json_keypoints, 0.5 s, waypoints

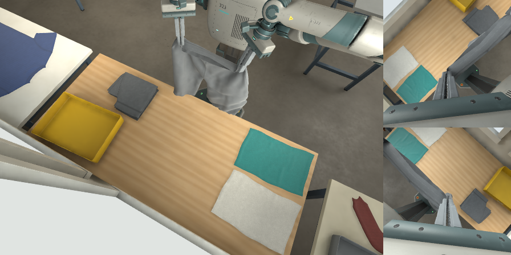R 350 -152 1322, 17 13 -98, 56 -83 -1, 5. L 353 141 1322, 17 -13 -98, -58 -81 1, 4. Base. Camera 939 215 1986, -34 -17 -92, -48 88 1
{"right": {"points": [330.4, -167.3, 1439.8, 343.3, -141.6, 1322.6, 357.5, -162.5, 1322.3]}, "left": {"points": [332.3, 157.1, 1438.9, 346.0, 131.2, 1321.9, 360.0, 150.7, 1321.7]}, "base": [0.0, 0.0, 0.000]}

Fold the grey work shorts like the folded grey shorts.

{"right": {"points": [349.4, -167.7, 1417.6, 363.8, -144.7, 1300.3, 374.9, -161.3, 1300.1]}, "left": {"points": [350.9, 157.5, 1416.3, 365.4, 133.9, 1299.0, 378.3, 152.0, 1299.1]}, "base": [0.4, 0.1, 0.000]}
